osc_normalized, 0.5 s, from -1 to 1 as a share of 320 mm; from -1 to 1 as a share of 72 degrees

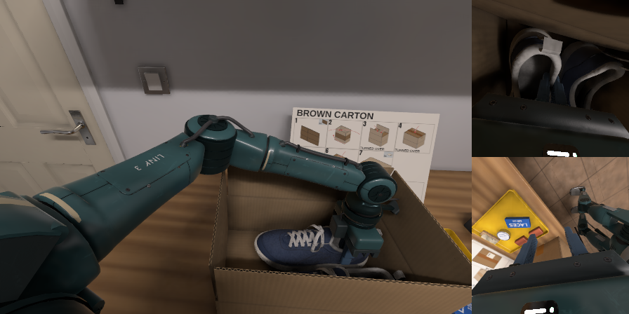R 357 -358 182, 1 21 -98, -100 1 -1, 55. L 440 -68 69, -13 -8 -99, -90 -41 15, 6. Base. Head 27 38. Camera 106 39 552, 70 36 -62, 45 -89 0

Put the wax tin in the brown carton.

[0.000, 0.000, 0.000, 0.000, 0.000, 0.000, -0.01, 0.001, 0.001, 0.001, 0.000, 0.000, 0.000, 0.49, 0.000, 0.000, 0.000, 0.000, 0.000]
